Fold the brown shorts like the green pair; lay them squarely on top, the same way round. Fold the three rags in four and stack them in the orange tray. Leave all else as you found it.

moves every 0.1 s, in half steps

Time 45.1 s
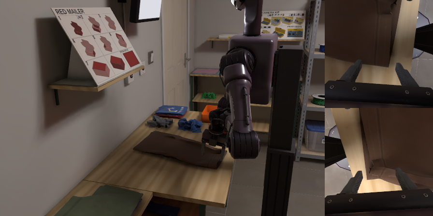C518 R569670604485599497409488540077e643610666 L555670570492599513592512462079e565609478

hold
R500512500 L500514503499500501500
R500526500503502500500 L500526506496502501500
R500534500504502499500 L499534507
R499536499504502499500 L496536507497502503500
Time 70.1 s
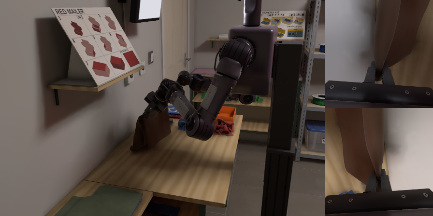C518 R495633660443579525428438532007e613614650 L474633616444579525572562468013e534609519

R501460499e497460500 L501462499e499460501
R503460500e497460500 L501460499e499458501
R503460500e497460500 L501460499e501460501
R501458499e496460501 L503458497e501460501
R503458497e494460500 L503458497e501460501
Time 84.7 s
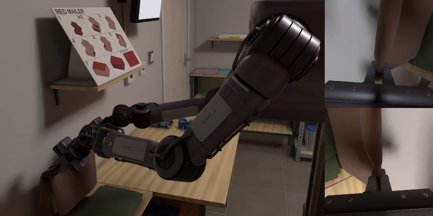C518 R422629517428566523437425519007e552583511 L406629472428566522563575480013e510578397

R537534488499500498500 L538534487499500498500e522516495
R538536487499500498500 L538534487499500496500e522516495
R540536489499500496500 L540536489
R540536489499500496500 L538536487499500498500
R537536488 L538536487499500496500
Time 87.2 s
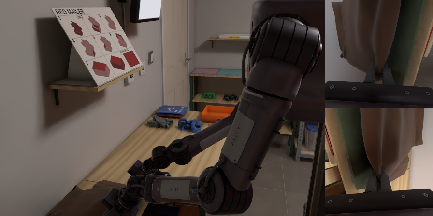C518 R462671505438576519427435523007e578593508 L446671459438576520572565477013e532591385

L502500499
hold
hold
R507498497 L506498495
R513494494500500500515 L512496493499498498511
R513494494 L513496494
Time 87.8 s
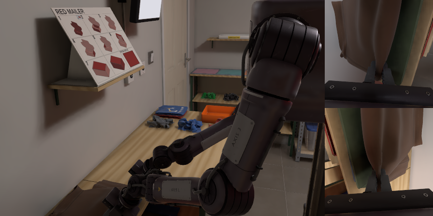C518 R463670504438576519427435523007e579593508 L448670459438576519573565477013e532591384

R510492497502500499533 L512496496500500500529
R510486497 L511490494
R513482494500500500540 L513482494500500500527
R521480491500500500531 L521478494
R528480490 L528480493
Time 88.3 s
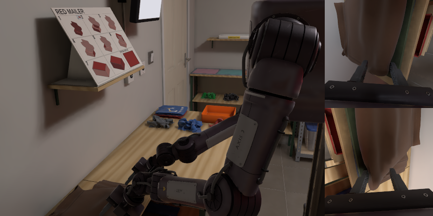C518 R467666503439577519427436523052e583594509 L452667457438577519573564477052e535591380

R535484490499500498500 L534484491500500497500
R543490486498500497500 L544490488499500496500
R556486486495504494500 L555486479499496493500
R567480488491508489504 L564480472502492486504
R572474497487514487500 L564472462503486482500
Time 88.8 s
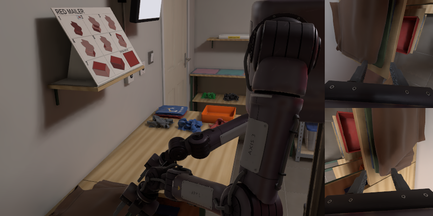C518 R482662499445582517424442529056e595593511 L466662451445582517579558481052e541591371

R569470503483518485500e551496487 L557468457504482479507
R562466514483520485500e548496480 L548466454505480478500
R556464522485520484504 L538464452505480478500
R543470522487514487500 L525468457503484482500
R528478519491510492500 L513476469503490488500
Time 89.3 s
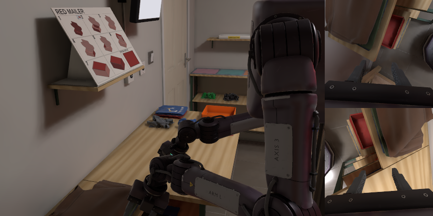C518 R497653504458590513424458549060e608592507 L477653439458590513591542497059e555590363

R513488510 L506486485
R505496503499502498500 L503496495
L502500499500498500500
R500500500
hold
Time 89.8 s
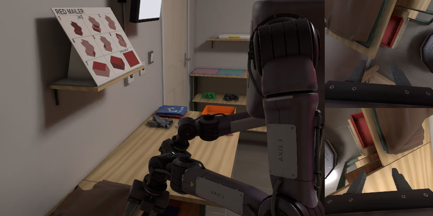C518 R498652505460591513424459551060e609591505 L477652438460591512591541499059e557590363

B499495500
R502498499 B498485500
B497474499
L505496509 B496465499
B495457499
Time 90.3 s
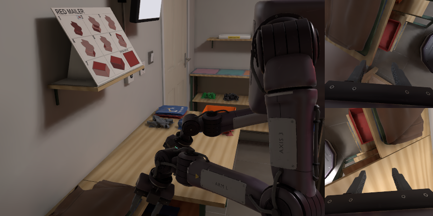C518 R503652516460591513424459551060e614591515 L482652450460591513591541499059e561590372

B494451498
B494446498
B493442498
B493441498
B493441498
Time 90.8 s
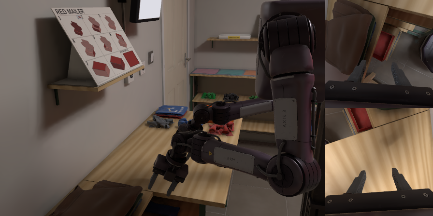C518 R516652546460591513425459552060e627592543 L495652480460591513591541498059e573590401

B493443499
B494448499
B495454498
B495461498
B496469499
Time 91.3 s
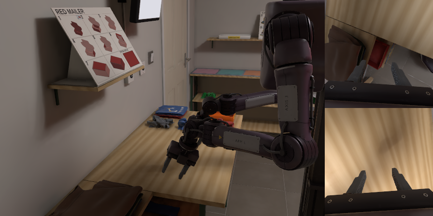C518 R527652570460591513425459552060e638592568 L505652503460591513591541497059e584590426

B498478500
B499489500
B500496500
B501494500
B501488500
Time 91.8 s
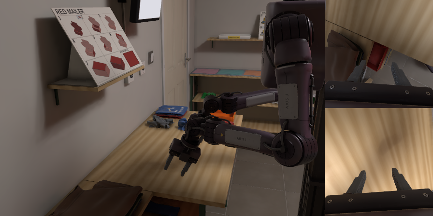C518 R529652576460591514425459552060e641592575 L507652509460591513591541498059e587590433

B502480500
B503473500
B503466500
B504461500
B505456500
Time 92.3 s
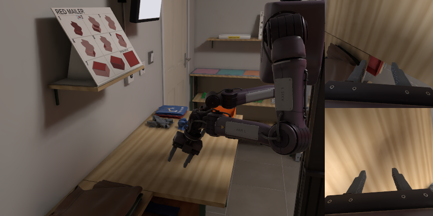C518 R534652594460591513425459552060e645592590 L511652528460591513591541497059e590590449

B505451500
B505447500
B506444500
B507441500
B507439500
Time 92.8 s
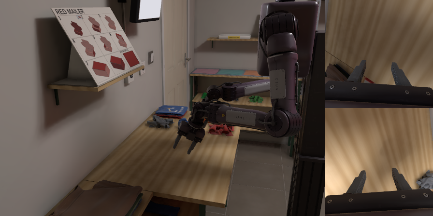C518 R540652624460591513425459552060e651592620 L518652558460591513591541497059e596590478

B507437500
B506436500
B506436500
B507437500
B507439500
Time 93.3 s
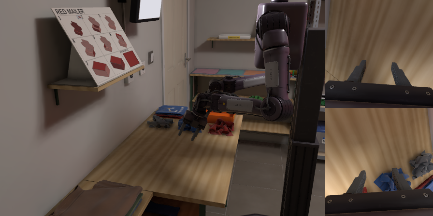C518 R547652656460591513425459552060e658591655 L525652590460591513591541497059e604590513

B506440499
B506443500
B506447500
B505452500
B504457500
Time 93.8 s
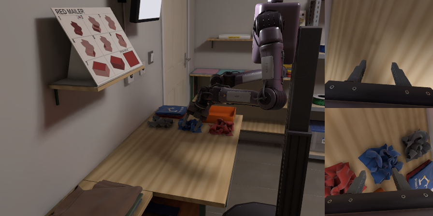C518 R553652690460591513425459552060e664592685 L531652623460591513591541497059e610590544

B504462500
B504467500
B503473500
B502480500
B501487500
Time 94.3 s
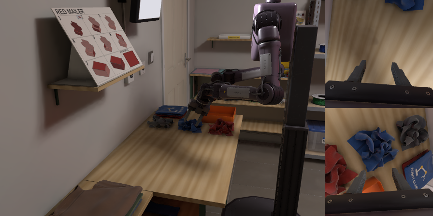C518 R556652705460591513425459552060e668592702 L534652638460591513591541497059e613590560

B501493500
hold
hold
hold
hold
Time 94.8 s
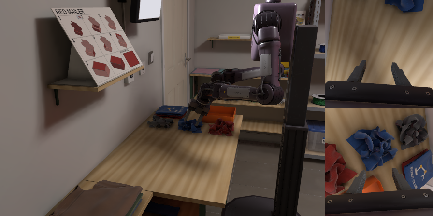C518 R556652705460591513425459552060e668592704 L534652638460591513591541497059e614590562

hold
L504498502
R511498501500498497500 L514498504499502498500
R520498502502494496496 L526500507497504497500
R528500503501490494500 L540502511496506495500
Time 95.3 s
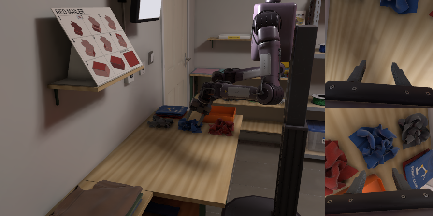C518 R559652705461591513423461549060e669591704 L538652640462591513592539495059e614590562

R538502505501488492493 L553502514495508494495
R548500507501484489500 L563502520494512492500
R555502507503482487497 L573502525492514491492
R559502506501480486500 L580504527492514491500
R562502506503478485496 L584508529491514489495
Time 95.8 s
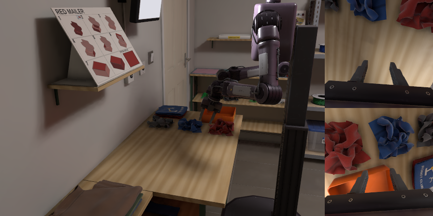C518 R573653707471595508411470535046e678588701 L558654646471595510593531481047e611589559

R562504506503478485500 L582510531491516489500
R562504506502478483500 L580510530491516489497
R562504503500478484500 L578510532491516489500
R560506500500478484496 L576514533493516488497
R560508500499478483500 L575524531491518486500
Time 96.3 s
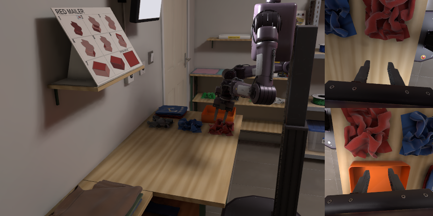C518 R589654708483598505403483516042e686584696 L577657654481598506592520466041e607591564

R558510501497480484500 L572534531493520485500
R556512498499480486500 L567540530494518487500
R551512496499480486500 L561544527495516488496
R544510497498484488500 L550542523497514490500
R534510498498488491500 L539536519498512491500
